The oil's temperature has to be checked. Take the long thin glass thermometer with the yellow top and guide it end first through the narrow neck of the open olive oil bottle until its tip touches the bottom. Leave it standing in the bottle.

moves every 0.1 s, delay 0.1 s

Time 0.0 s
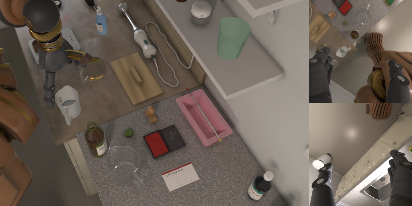C556 R432718206500600500534500594126t500425645i523574647m500574647r477574647e351631218 L442687392500600500466500406126t500576645i523426647m500426647r477426647e378648446

hold
Li500498499r500498499
Li500490495r500490495
Li500486493r500486493
Li500481489r500481489
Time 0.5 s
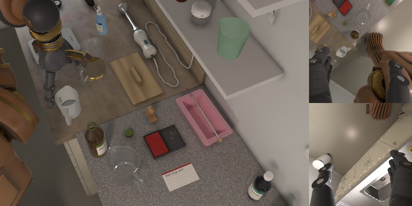C556 R432718206500600500534500594126t500425645i523574647m500574647r477574647e351631218 L442687392500600500466500406126t500576645i523421644m500426647r477421644e378648446

Li500485491r500485491
Li500488492r500488492
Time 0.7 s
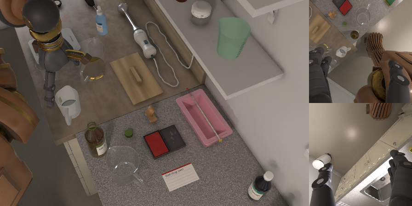C556 R432718206500600500534500594126t500425645i523574647m500574647r477574647e351631218 L442687392500600500466500406126t500576645i523412640m500426647r477412640e378648446

Li500491493r500491493
hold
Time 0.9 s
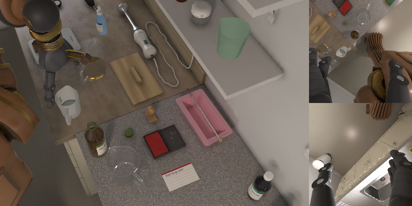C556 R432718206500600500534500594126t500425645i523574647m500574647r477574647e351631218 L442687392500600500466500406126t500576645i523403634m500426647r477403634e378648446

hold
R500502500 L500502500
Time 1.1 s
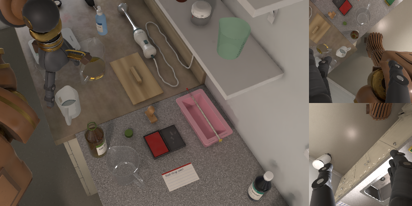C556 R432718206500600500534500594126t500425645i523574647m500574647r477574647e351631218 L442687392500600500466500406126t500576645i523399630m500426647r477399630e378648446

R500509500e500509500 L500509500e500509501
R500518500e500518500 L500518500e500518500
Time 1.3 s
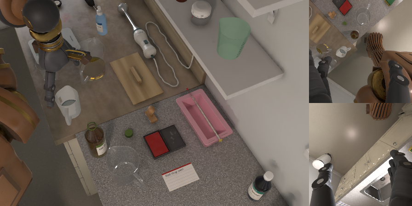C556 R432719206500600500534500594126t500425645i523574647m500574647r477574647e352632218 L442687392500600500466500406126t500576645i523398629m500426647r477398629e378648446

R500523500e500523499 L500523500e501524502
R500524500e500522498 L500524500e503524504
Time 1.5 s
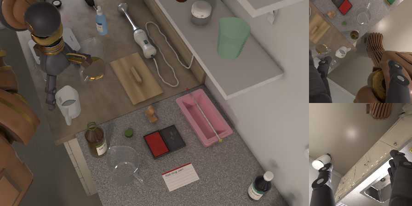C556 R432723206500600500534500594126t500425645i523574647m500574647r477574647e352636218 L442691392500600500466500406126t500576645i523398629m500426647r477398629e379652446

R500522500e500521499 L500522500e502522502
R499517500e499519501 L500517500e498518497
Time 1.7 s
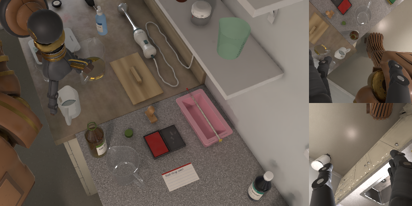C556 R432730206500600500534500594126t500425645i523574647m500574647r477574647e352643218 L442698392500600500466500406126t500576645i523398629m500426647r477398629e379660448

R499510501e498515503 L499510500e495512494
hold
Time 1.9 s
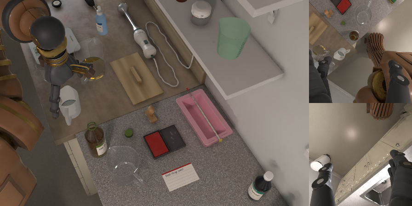C556 R432732206500600500534500594126t500425645i523574647m500574647r477574647e352645218 L442701392500600500466500406126t500576645i523398629m500426647r477398629e379662447

hold
hold
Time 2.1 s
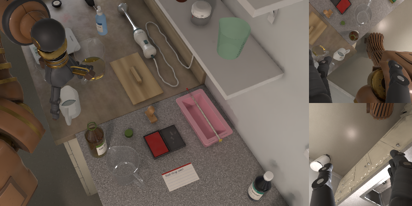C556 R431733206500600500534500594126t500425645i523574647m500574647r477574647e351647219 L442702392500600500466500406126t500576645i523398629m500426647r477398629e378663446

hold
hold
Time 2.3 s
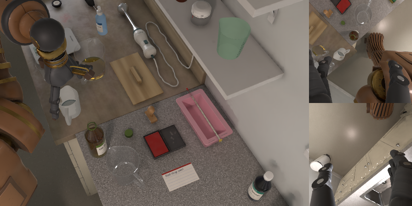C556 R431733206500600500534500594126t500425645i523574647m500574647r477574647e351646218 L442701392500600500466500406126t500576645i523398629m500426647r477398629e378663446

L510505501501502499500t500492500m500509500
L521511501502504499500t500488500m500512500
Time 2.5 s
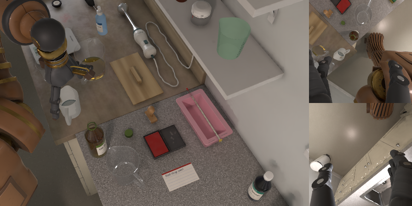C556 R432733207500600500534500594126t500425645i523574647m500574647r477574647e351646218 L442702392500600500466500406126t500576645i523398629m500426647r477398629e378663446

L531517502503506498500t500489500m500511500
L538520503503507497500t500491499m500511499
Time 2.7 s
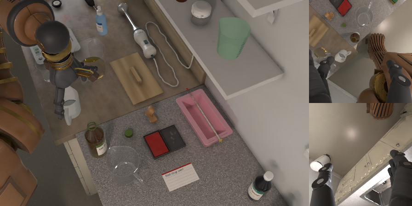C556 R431733206500600500534500594126t500425645i523574647m500574647r477574647e351646218 L446704392501600501463502407117t500569646i523398629m500434647r477398629e382662446

R501500500 L542523503503507497500t500493500m500511500
L544524503503508496500t500494500m500511500
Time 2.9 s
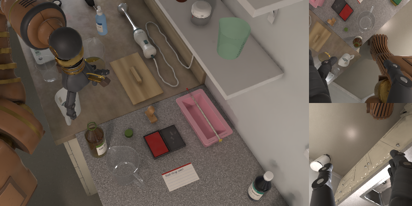C556 R431733206500600500534500594126t500425645i523574647m500574647r477574647e351646218 L457710393503600504457505410102t500562645i523398629m500443647r477398629e394661448

L544525503504508496500t500494500m500512500
L544525504504508496500t500493499m500512500
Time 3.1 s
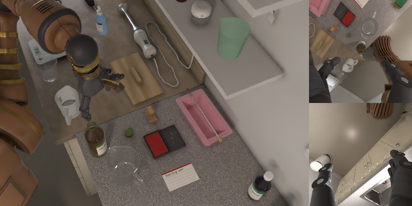C556 R432733206500600500534500594126t500425645i523574647m500574647r477574647e351646218 L464714394505600506453507412094t500559646i523398629m500448647r477398629e398661448

L544525504503509495500t500492499m500512500
L544525505503509495500t500491499m500512500
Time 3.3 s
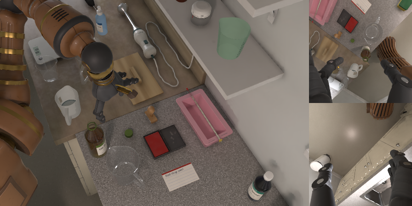C556 R431733206500600500534500594126t500425645i523574647m500574647r477574647e351646218 L474720394507599508448511415083t500556645i523398629m500455647r477398629e406661446

L544526506503508495500t500491500m500512500
L544526506503508495500t500491500m500512500
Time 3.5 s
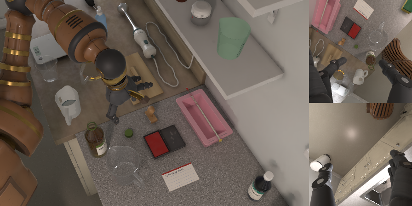C556 R431733206500600500534500594126t500425645i523574647m500574647r477574647e351646218 L484725395511599510442514419072t500551645i523398629m500462647r477398629e413661446

L543526506503508494500t500491500m500512500
L543526507503508494500t500491500m500512500
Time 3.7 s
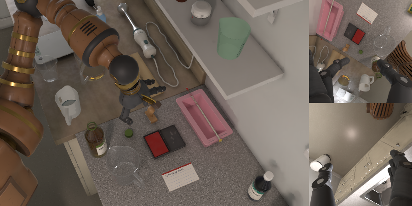C556 R432733207500600500534500594126t500425645i523574647m500574647r477574647e351646218 L494731397514598511438518423060t500546645i523398629m500469647r477398629e419661444

L543527508502509494500t500489500m500505500
L543527508502509494500t500488500m500505500
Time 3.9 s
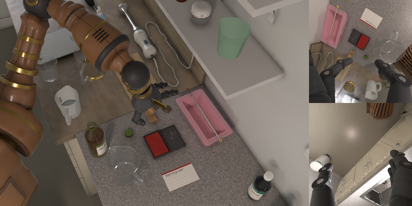C556 R431733206500600500534500594126t500425645i523574647m500574647r477574647e351646218 L504737398519597512434522428047t500541645i523398629m500476647r477398629e426662442

L542528508502508494500t500488500
L542528509503508494500t500488500m500503500
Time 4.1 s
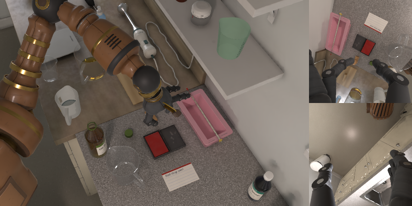C556 R431733206500600500534500594126t500425645i523574647m500574647r477574647e351646218 L515745401524596512430526434036t500533645i523398629m500479647r477398629e435664439

L542528509503509494500t500491500m500501500
L541528509502509493500t500494498i500502501m500511496r500502501
